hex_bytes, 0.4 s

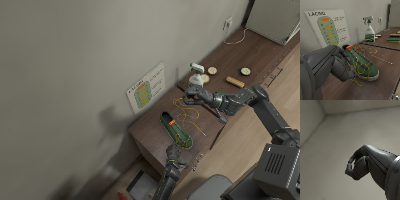R 56 675 386, -97 25 -4, -25 -93 28, 0, tips 14 32 90, 16 44 91, 5 37 58, -8 35 52, -18 34 46. L 48 1166 340, 41 81 42, 36 28 -89, 6, tips 15 -26 91, 15 -53 92, 5 -36 62, -8 -34 55, -18 -33 50. Base. Camera 1295, -9 86 50, 99 10 0

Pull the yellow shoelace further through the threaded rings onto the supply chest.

5F34E378AA917F8A1AEB07FF7DC8067F983E80C80280281C8017FA80F7FE7FF80C6287479A573A6AF629EC3800800800800800800800800800800800800800800800800800800
